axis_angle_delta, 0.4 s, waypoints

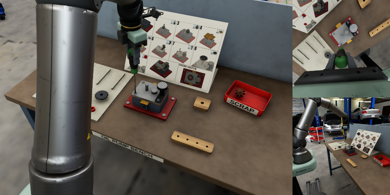R 563 128 244, 0 0 -100, -52 -85 0, 33. Camera -47 -217 741, 64 31 -70, 43 -90 -1

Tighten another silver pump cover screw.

position: 0.0 0.0 -0.4; rotation: -0.01 0.00 -1.00 1.7; gripper: 0.1
